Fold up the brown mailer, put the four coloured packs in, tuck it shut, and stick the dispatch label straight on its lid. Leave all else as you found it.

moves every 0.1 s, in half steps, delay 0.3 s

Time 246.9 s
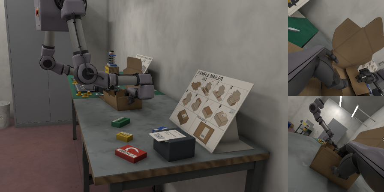C513 R479593608474580554465440572022t515537622i523574626m505574626r488541560l473539554e433544537 L454589659545510411412490454040t524495624i523422626m505457573r489460564l473462559e347543659

Rt503516494i499482496m500483494r500500499l500500499
R502502490502500500500
Rt503517493i498481495m500482493r500500499
Rt503518493i498480495m500481493
Rt503519492r500500499l500500499
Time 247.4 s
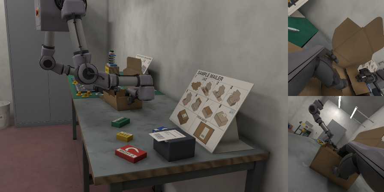C513 R479593608473579555466439571021t515537621i523574626m505574626r488542559l472539553e434544536 L454589659545510411412491454040t524495624i523422626m505457573r489460564l473462559e347543659

Rt504520491i498479494m500480492
hold
R502500490502500502500t504522491i498478494m500479492
R502502490509500506500t504522489m500479491r500501499l500501499
R504504490517500507500t504523489i498477493m500478491
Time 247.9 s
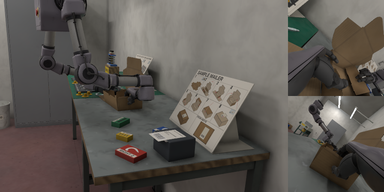C513 R479593608473579556466438571021t515538621i523574626m505574626r488542557l472539552e434544536 L454589659545510411412491454040t524495624i523422626m505457573r489460564l473462559e347543659

R504504490521500509500t505524489
R501504492519500509500
hold
hold
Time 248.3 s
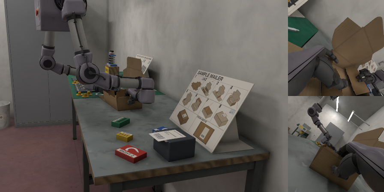C513 R479593607471574561468432566021t515538621i523574626m505574626r488543556l472540551e435543536 L454589659545510411412491454040t524495624i523422626m505457573r489460564l473462559e347543659

R498498500483498493500
R495494503464498484500i498475492m500476489r500500499
R495492505457498481500
R495494503455500479500t505525488i498479494m500480492
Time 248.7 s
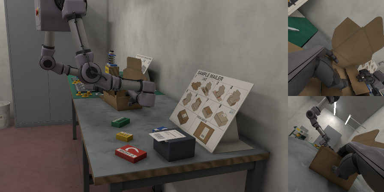C513 R480593607470571564469430564021t515539621i523574626m505575626r488543556l472540551e437543536 L454589659545510411412491454040t524495624i523422626m505457573r489460564l473462559e347543659

R496498501458500481500
R496504501462500484500t504527487i499483495m500484494
R496508501464500484500
R496512501466502484500
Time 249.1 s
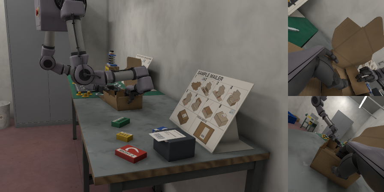C513 R479592608482591537460459582017t516537622i522569624m505569624r488543555l472540551e428545540 L454589659545510411412491454040t524495624i523422626m505457573r489460564l473462559e347543659

R498512500476502488500
R499514496
R501514494494500499500
hold
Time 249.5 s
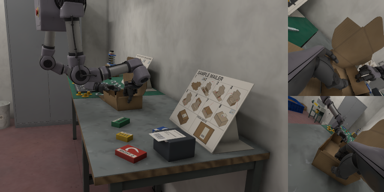C513 R479591609493598516457482589016t515536623i522566623m505567622r488543555l472540551e422546553 L454589659545510411412491454040t524494624i523422626m505457573r489460564l473462559e347543659

hold
Rt503526487i499488497m500489497
R499514494492500497500t502518492i499492499m500492499
R499516494t502513495i500494500m500495500
R499518496490502498500t501510496i500496500m500496500
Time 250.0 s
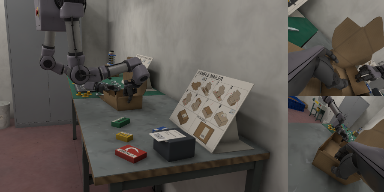C513 R479591609493599515457484589016t515536623i522566623m505567622r488543555l472540551e421546555 L454589659545510411412491454040t524494624i523423626m505457573r489460564l473462559e347543659

R499520496488502496500t501507498i500496500m500497500
R499524496488500496500t500505498i500496499m500497500
R499524496488500496500t500503499i500496499
R499524496488500496500t500503499m500496500
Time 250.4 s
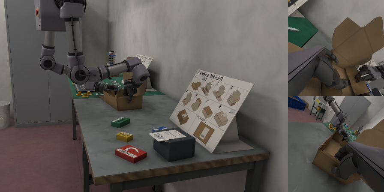C513 R479592609494599512457487589018t516536622i522568625m505569623r488543555l472540551e420546557 L454589659545510411412491454040t524494624i523423626m505457573r489460564l473462559e347543659

R497520493486500496500t500503500i500495500
R497518491486500496500t500503500m500496500
R497518491490500496500
hold
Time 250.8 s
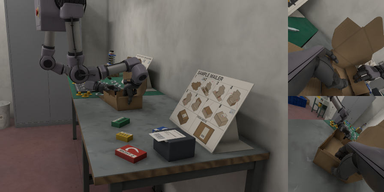C513 R479594609497600507456493590023t515533623i523571625m505572624r488543555l472540551e419545561 L454589659545510411412491454040t524494624i523423626m505457573r489460564l473462559e347543659

R500516490t501503499
Ri500495499
hold
R500518490
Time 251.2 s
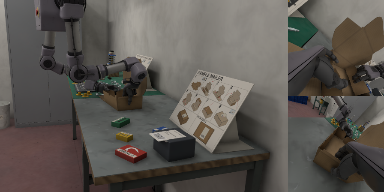C513 R479594610500600503456497590025t515532623i523572625m505572625r488543554l472540551e417545564 L454589659545510411412491454040t524494624i523423626m505457573r489460564l473462559e347543659

R500520490
Rt500503499
R500520488
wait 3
R500510486503500507500t501512496i499491498m500491498r500499503l500500501
R500502486511500510500t503525490i499484496m500485495
R501498484513500508500t504532485i498480495m500481493
R502496486511502508500
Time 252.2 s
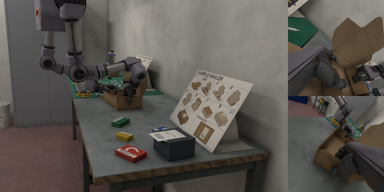C513 R479594610500600503456497590025t515532623i523572625m505572625r488543554l472540551e417545564 L454589659545510411412491454040t524494624i523423626m505457573r489460564l473462559e347543659

R502496490507502507500t504533485i498481495m500483494l500500499
R503498492505500505500t505534484r500500499
R503500492506500503500t505535483i498481494m500483494
R501500492506502503500
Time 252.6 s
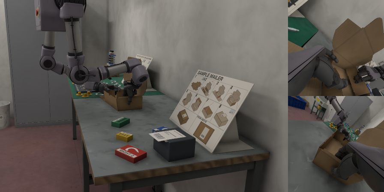C513 R479593609495599512457487589019t515534623i522568625m505568624r488543557l472540552e419546557 L454589659545510411412491454040t524494624i523421626m505457573r489460564l473462559e347543659

hold
hold
R501502496496500499500t505530485i499482494m500484493
R501502496494500499500t504523490i499486496m500488495
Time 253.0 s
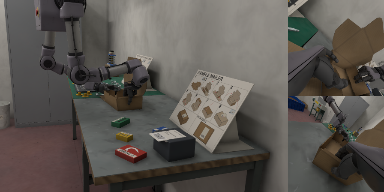C513 R479593609493599516457483589018t515534623i522568625m505568625r488544556l472540551e421546554 L454589659545510411412491454040t524494624i523421626m505457573r489460564l473462559e347543659

R501504496492500499500t503518493i499489497m500491497
R501506496492500497500t502515495i499491498m500493498
R501510496492500497500t502512496i499492498m500494498
R499516496490500496500t501510497i499493498m500495498
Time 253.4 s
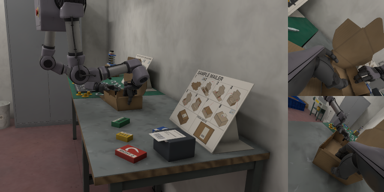C513 R479593609494599513457486589019t515534623i522568625m505568625r488543556l472540551e420546555 L454589659545510411412491454040t524494624i523421626m505457573r489460564l473462559e347543659

R499518496488500496500t501509498i500494499
R499520496488502496500t501508498m500495499
R499522496488502496500t501507498
R499522496488500498500t500507498m500495500
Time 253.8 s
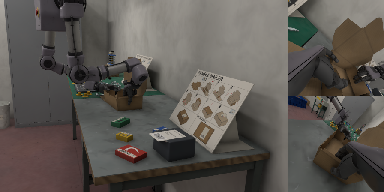C513 R479594609497600508456491589020t515534623i522568625m505568624r488543555l472540551e419546559 L454589659545510411412491454040t523494624i523421626m505457573r489460564l473462559e347543659

Rt500506498
Ri500494499m500496499
hold
hold
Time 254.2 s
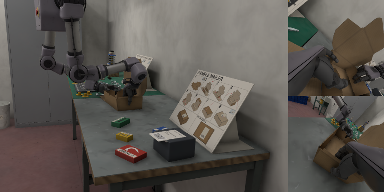C513 R479594609500600503456497590021t516533624i522569625m505569625r488543554l472540551e417545563 L454589659545510411412491454040t523494624i523421626m505457573r489460564l473462559e347543659

R500510490503500505500t501516495i499490498m500491498r500499503l500500501
R500500490511500508500t503528488i499484495m500485495
R500496488513500508500t504535483i498479493m500482493
R502496490511502508500r500500501
R501496492507502507500t504535483m500483493l500500499
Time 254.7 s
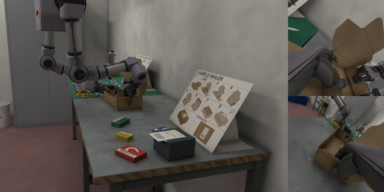C513 R479594609498600505456494590021t516533624i522569625m505568625r488543555l472540551e417545562 L454589659545510411412491454040t523494624i523421626m505457573r489460564l473462559e347543659

R501498492507500505500t505535482r500500499
R501500492506500503500
R501500492506500503500
hold
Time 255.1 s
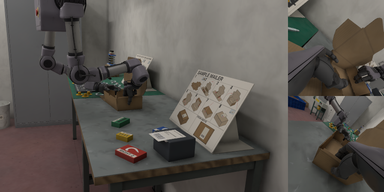C513 R479593609494599512457486589017t515534624i522566625m505566625r488544557l472540551e420546556 L454589659545510411412491454040t523494624i523421626m505457573r489460564l473462559e347543659

R501500494502502502500
hold
hold
R501500494498500502500t504528488i499486496m500487495
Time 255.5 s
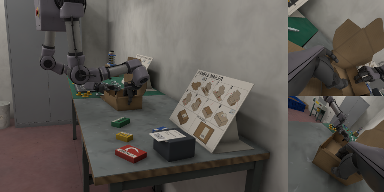C513 R479593609493599515456483588016t515534623i522566625m505566625r488544556l472540551e421546554 L454589659545510411412491454040t523494624i523421626m505457573r489460564l473462559e347543659

R501500496494500499500t503522491i499489497m500491496
R501502496492502499500t503517494i499491498m500492497
R501506496492502499500t503514495i499493498m500494497
R501510496492500497500t502512496i499494498m500494498
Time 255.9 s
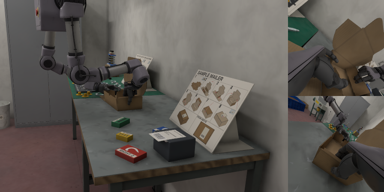C513 R479593609494599514456485589017t515534624i522566625m505566625r488544556l472540551e421546555 L454589659545510411412491454040t523494624i523421626m505457573r489460564l473462559e347543659

R501514496492500497500t502511497i500494499m500495499
R499516496490500496500t501509497i500495499m500496499
R499518496488500498500t500508498
R499520496488500498500m500496499
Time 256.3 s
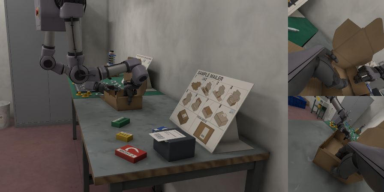C513 R479594609496599510456490589018t516533624i522567625m505566624r488544555l472540551e419546558 L454589659545510411412491454040t523494624i523421626m505457573r489460564l473462559e347543659

R499520496488502498500t500507498
R499520496
hold
Rt500507498i500495499
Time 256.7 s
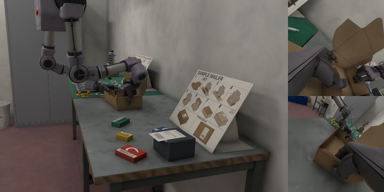C513 R479594609499600504456496590019t516533624i522567625m505567624r488543554l472540551e418545562 L454589659545510411412491454040t523494624i523421626m505457573r489460564l473462559e347543659

Rm500497499
R499518492498500502500t500511497i499494499m500495499
R499510492505500505500t502522492i499488497m500490497r500499503l500499501
R500500490511500510500t504534484i498481494m500483494
R502496490513500510500t504535483m500483493
R501494492511500508500t504535482i498481493l500501500
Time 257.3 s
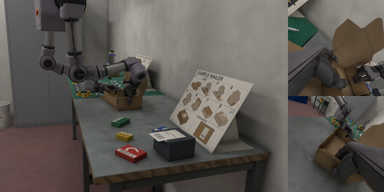C513 R479594609500600502456498590019t516533624i522567625m505567624r488543554l472540551e417545563 L454589659545510411412491454040t523494624i523421626m505457573r489460564l473462559e347543659

R501496492509500506500t505536482m500484493r500500499l500501499
R501498492507502505500
R501500492505502505500
R501500492506500503500
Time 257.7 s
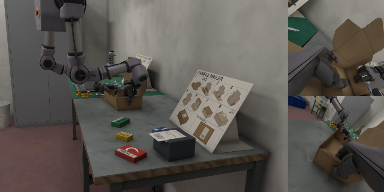C513 R479593609495599511456488589015t515534624i522565625m505564624r488543557l472540552e420546557 L454589659545510411412491454040t523494624i523421626m505457573r489460564l473462559e347543659

hold
R501500494502502502500
hold
hold
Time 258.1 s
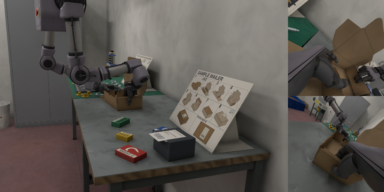C513 R479593609493599515456484589015t515534624i522565625m505564625r488544556l472540551e421546555 L454589659545510411412491454040t523494624i523421626m505457573r489460564l473462559e347543659

R501498496t503519493i499491498m500492497
R498496498502502502500t501500500i500499500m500499500r500500501
R498496502t500499500i500501500m500501500r500500501
R498496502502502502500r500501500
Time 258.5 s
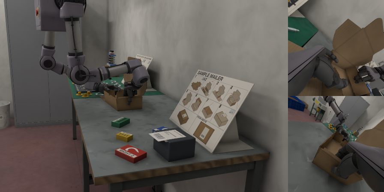C513 R479593609493599515457484589015t515534624i522565625m505564625r488544556l472540551e421546554 L454589659545510411412491454040t523494624i523421626m505457573r489460564l473462559e347543659

R497496504t500501499i500500499m500500499r500500499
R497496504500502500500t500501499i500500499m500500499
R497498504500502500500t500498499i500504500m500504500r500499500
Rt500495499i501506500m500505500r500498504l500499504
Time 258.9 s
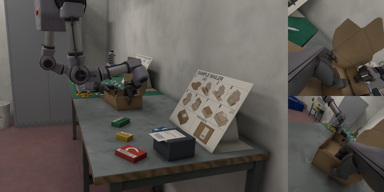C513 R479593609493598516458483589022t515530625i522567625m505567625r488545557l472540551e420546554 L454589659545510411412491454041t523494624i523420626m505457573r489460564l473462559e347543659

Ri501506500m500505500r500499505l501497505
Rt501497500i500505500m500504500r500499505l501498506
Rt501499501i500498501m500501501r500497507l500499505
Rt500500501i500497501m500501501
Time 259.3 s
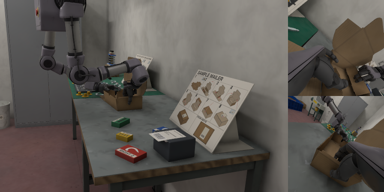C513 R478592610493598516459483589032t515525624i523572625m505572625r488543558l472539553e420546555 L454589659545510411412490454042t523495624i523420626m505457573r489460564l473462559e347543659

R499502496t500501500i500499500r500499503l500500502
Rt500507499i500498499m500497499r500501500l500501500
Rr500501499l500500499
Rt500506499i500496500m500495499r500500498l500500498
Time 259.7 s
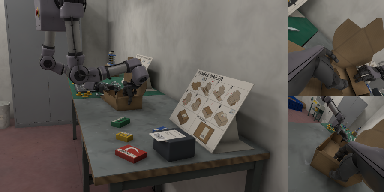C513 R478592610493598516459482589035t515524624i523574626m505575626r489540565l473538559e420546555 L454589659545510411412490454042t523496624i523420626m505457573r489460564l473462559e347543659

Rl500500498
Rt501505499
Rt501507499i500496499m500496499r500500499l500500499
Rt501508498i500495499m500495499r500501498l500500499 L498522502502500502500t492490498i500499500
Rt501509498i500495499r500501497l500501498 L500522502508500499500t493476496i499513498m500500498r500500498l500500498
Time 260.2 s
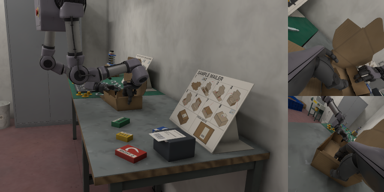C513 R478592610493598516459483589030t515527624i523573625m505572625r489541564l473538558e420546555 L454589659545510411412490454042t523496624i523420626m505457573r489460564l473462559e347543659

Rt501510498i500494499m500494499 L502522502512500498500t494464492i498526494m500500497r500500497
Rt502511497r500500497l500500498 L504522503514500498500t493463491i498527492m500500497l500500498
Rt501508498m500497499r500501497l500501498 L502518500512502498500t493480493i499515495m500500497r500500497l500500498
Rt501505499i500499500m500499500l500501498 Lt492491497i500503499m500500497l500500498
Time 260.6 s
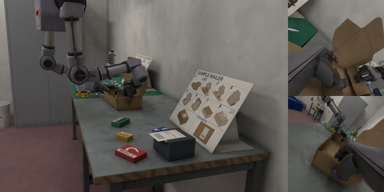C513 R478592609493598516459483589028t515528624i523571625m505571625r488541561l473538556e420546555 L454589659545512412412493454036t526491623i523425626m505456572r489459564l473462558e347543659

Rt501502500i500501500m500501500 L498512500502500498500t492501495i501496491m500500497r500499497l500500498
Rt501501500r500500501 Lt492509497i501490493m500500497r500499497l500499498
Rt500501500i500501500m500501500r500499502l500499501 Lt490533502i503468501m500500497l500499498
Rt500501500i500501500r500499503l500499502 Lt491531505i503470506m500500501r500500501l500499500
